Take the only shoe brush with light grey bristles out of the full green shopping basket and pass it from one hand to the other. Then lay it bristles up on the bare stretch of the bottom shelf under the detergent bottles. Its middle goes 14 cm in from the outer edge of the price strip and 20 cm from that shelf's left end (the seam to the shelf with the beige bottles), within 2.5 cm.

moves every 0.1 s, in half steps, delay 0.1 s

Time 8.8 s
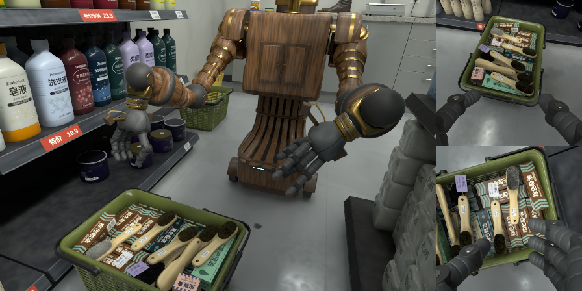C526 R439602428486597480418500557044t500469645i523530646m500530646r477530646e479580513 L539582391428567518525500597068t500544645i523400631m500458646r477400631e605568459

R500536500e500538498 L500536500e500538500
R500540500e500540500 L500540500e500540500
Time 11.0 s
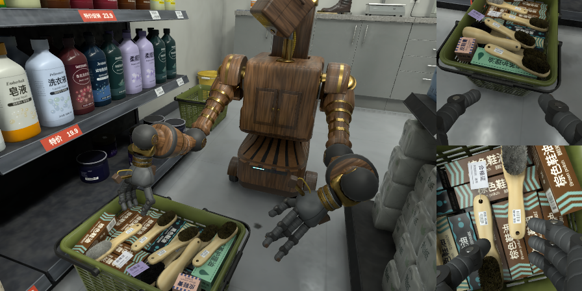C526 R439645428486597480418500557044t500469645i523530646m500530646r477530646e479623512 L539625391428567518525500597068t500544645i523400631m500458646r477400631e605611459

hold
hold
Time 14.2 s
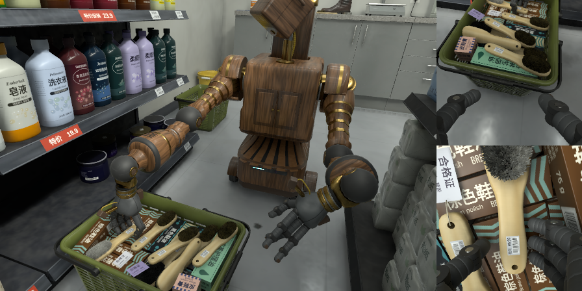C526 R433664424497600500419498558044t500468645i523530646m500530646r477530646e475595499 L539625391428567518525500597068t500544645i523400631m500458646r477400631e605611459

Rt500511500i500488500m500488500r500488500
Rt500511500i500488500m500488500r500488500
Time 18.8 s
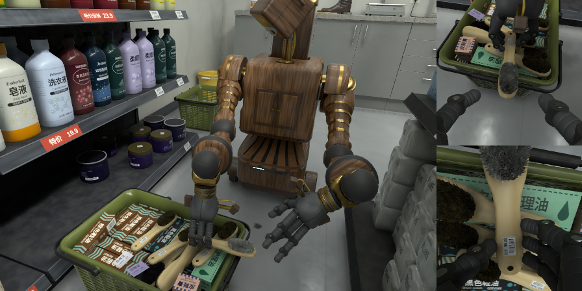C526 R494650403499600490479490403027t500477644i523521646m500522646r477521646e507604492 L539625391428567518525500597068t500544645i523400631m500458646r477400631e605611459

R500510500500500498500
R500510500
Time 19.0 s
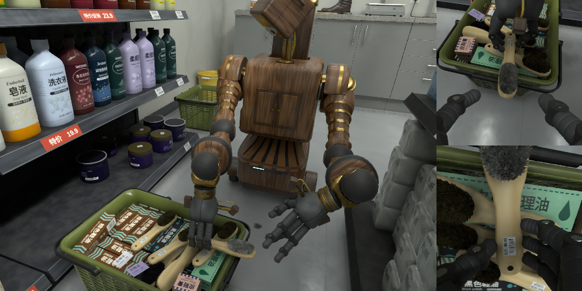C526 R493651402499600490479490403027t500477644i523521646m500522646r477521646e507604492 L539625391428567518525500597068t500544645i523400631m500458646r477400631e605611459

hold
R500498500
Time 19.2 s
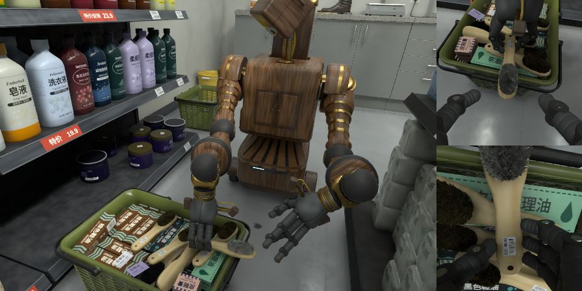C526 R493652402500600490479491403027t500477644i523521646m500522646r477521646e507604492 L539625391428567518525500597068t500544645i523400631m500458646r477400631e605611459

hold
hold
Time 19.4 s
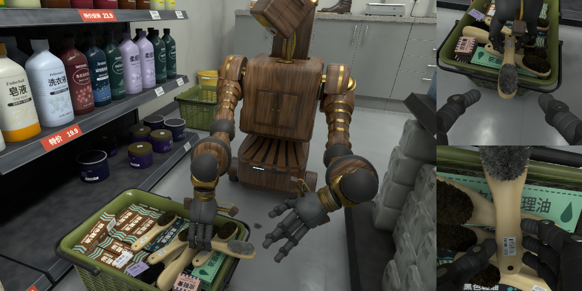C526 R493652402500600491479491403027t500477644i523521646m500522646r477521646e507604492 L539625391428567518525500597068t500544645i523400631m500458646r477400631e605611459

hold
hold
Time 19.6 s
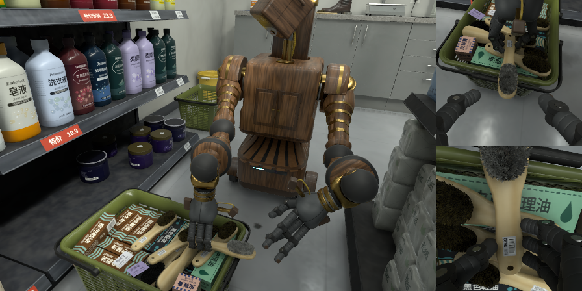C526 R493652402500600491479491403027t500477644i523521646m500522646r477521646e507604492 L539625391428567518525500597068t500544645i523400631m500458646r477400631e605611459

hold
Rt500521492m500487496r500489497
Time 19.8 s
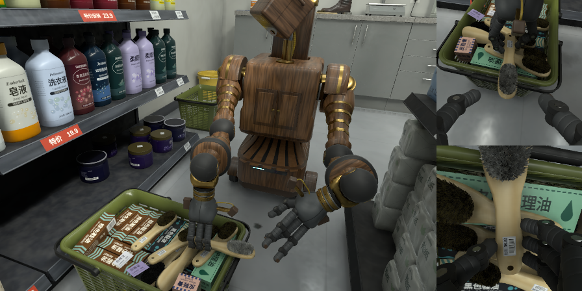C526 R493652403500600491479491403027t500477644i523521646m500522646r477521646e507604492 L538625391428567519525500597068t500544645i523400631m500458646r477400631e605611459

R502498498t500510497i500494499m500494499r500495499
R502496498t500499500i500501500m500501500r500501500
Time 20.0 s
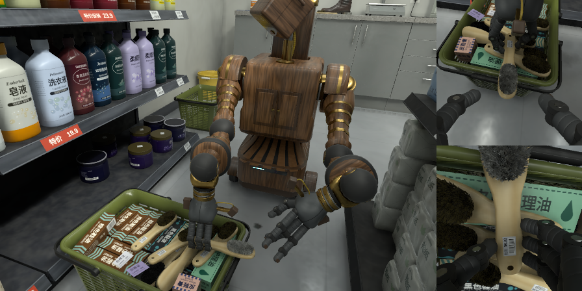C526 R493652402500600491479491403028t500477644i523522646m500522646r477522646e507603492 L539625391428567518525500597068t500544645i523400631m500458646r477400631e605611459

Rt500498500i500502500m500502500r500502500
R500496500t500497500i500503500m500503500r500503500
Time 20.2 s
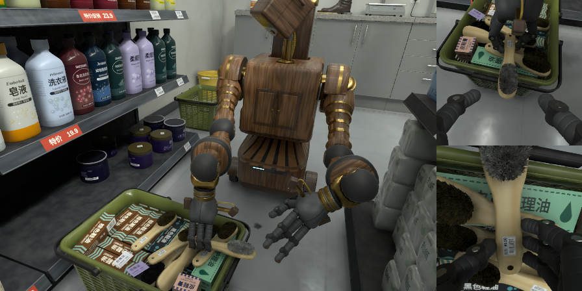C526 R494651402500600491479491403030t500476644i523523647m500523647r477523646e507603492 L539625391428567518525500597068t500544645i523400631m500458646r477400631e605611459

R500494502t500497500i500504500m500504500r500504500
R494486503501502494500t500495500i500505500m500505500r500505500 L498498502
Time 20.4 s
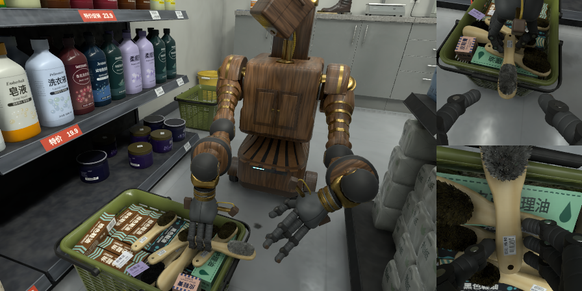C526 R494651402500600491479491403033t500474644i523524647m500525647r477524646e507603492 L539625391428567518525500597068t500544645i523400631m500458646r477400631e605611459

R488478502500502486500 L498500502
R483462504497502479500i500503500r500503500 L492512503498500498500
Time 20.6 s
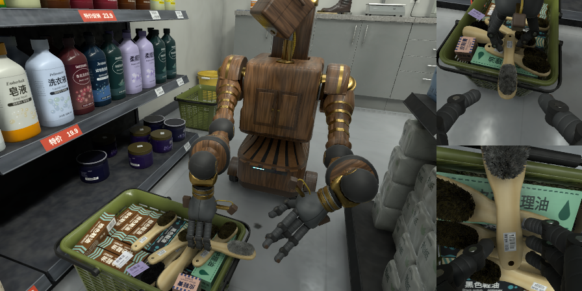C526 R492649403505599491478492403040t500471644i523528647m500529647r477528646e505602492 L539625391428567518525500597068t500544645i523400631m500458646r477400631e605611459

R485450504495502473500 L485524504497500496500
R492450503496502469500 L477536505497500492500
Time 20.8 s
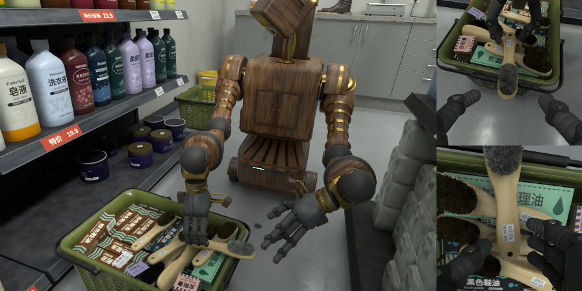C526 R491645403512599489477492403041t500470644i523529647m500529647r477529646e503602492 L538627391429568518525501597068t500544645i523400631m500458646r477400631e605612459

R498452504496500467500t500499501 L471546506495500489500
R504456502494500467500 L467552508493500489500
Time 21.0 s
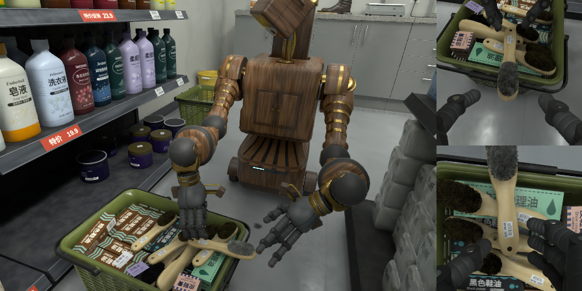C526 R491639403523596487476493403042t500470644i523529647m500529647r477529647e498600492 L535632392431570517525501597068t500544645i523400631m500458646r477400631e603612460

R506458501494498469500 L467552508495500489500
R508460501494498471500 L467550508495498491500
